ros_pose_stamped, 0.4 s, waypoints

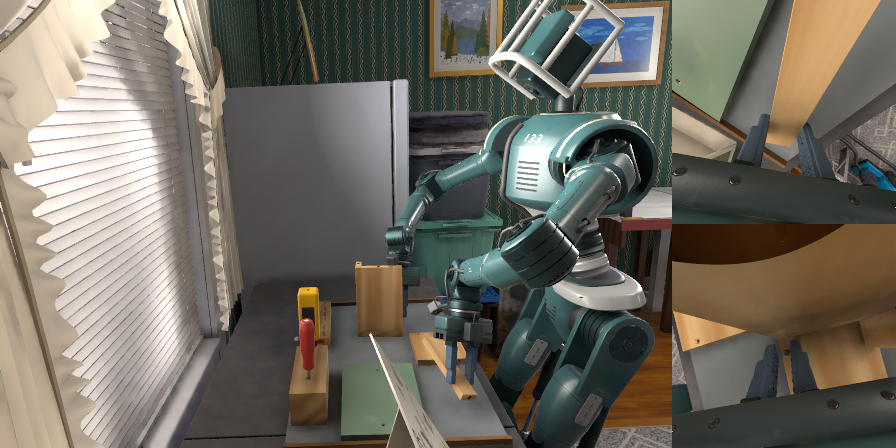R 395 -94 807, 6 45 -89, 99 -11 1, 15. L 319 240 810, 14 34 -93, -92 -29 -25, 33. Base. Camera 555 1122 1351, 0 -97 -23, -100 1 -4
right_pose: {position: {x: 0.3952, y: -0.0937, z: 0.8072}, orientation: {x: -0.723, y: -0.649, z: -0.180, w: 0.153}}
right_gripper: {position: 0.0151}
left_pose: {position: {x: 0.3187, y: 0.2405, z: 0.8101}, orientation: {x: -0.802, y: 0.566, z: 0.043, w: 0.184}}
left_gripper: {position: 0.0326}
base: {forward: 0.0000, left: 0.0000, turn_left: 0.000}

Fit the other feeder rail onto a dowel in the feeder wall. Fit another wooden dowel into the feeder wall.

right_pose: {position: {x: 0.4089, y: -0.1172, z: 0.8897}, orientation: {x: -0.701, y: -0.686, z: -0.148, w: 0.127}}
right_gripper: {position: 0.0361}
left_pose: {position: {x: 0.3536, y: 0.1743, z: 0.8295}, orientation: {x: -0.907, y: 0.351, z: -0.161, w: 0.167}}
left_gripper: {position: 0.0000}
base: {forward: -0.0005, left: -0.0003, turn_left: 0.000}
